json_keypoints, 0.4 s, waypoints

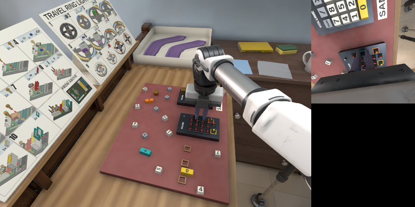R 605 3 920, -1 0 -100, -100 -3 1, 13. Camera 606 467 1387, 25 -70 -67, -96 -29 -6
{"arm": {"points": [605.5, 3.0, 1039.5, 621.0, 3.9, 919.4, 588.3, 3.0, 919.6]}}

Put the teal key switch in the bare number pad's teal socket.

{"arm": {"points": [605.3, 2.9, 1037.7, 628.6, 4.1, 917.6, 580.6, 2.8, 917.8]}}
